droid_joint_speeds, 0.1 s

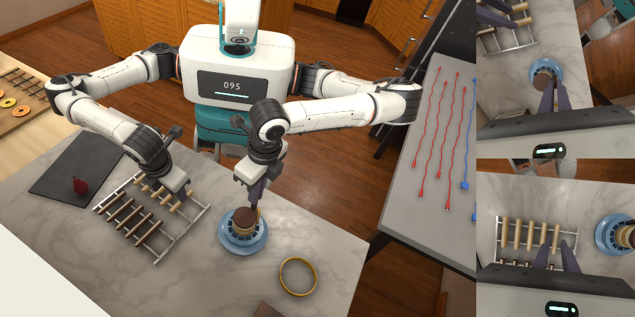R joints 100 31 -88 94 -69 96 -87, 423 -99 947, -18 10 -98, 46 89 0, 27. L joints 120 29 -99 96 -64 94 -56, 436 112 1019, 0 0 -100, -85 52 0, 9. Torso joints 288. Base. Camera 812 98 1618, -63 -6 -77, -15 99 5

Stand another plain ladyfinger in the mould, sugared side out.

[-0.02, 0.01, 0.00, 0.01, -0.01, -0.02, -0.03, 0.79, -0.02, 0.00, -0.01, 0.01, -0.01, -0.01, 0.01, 0.95, 0.000, 0.000, 0.000, 0.00]
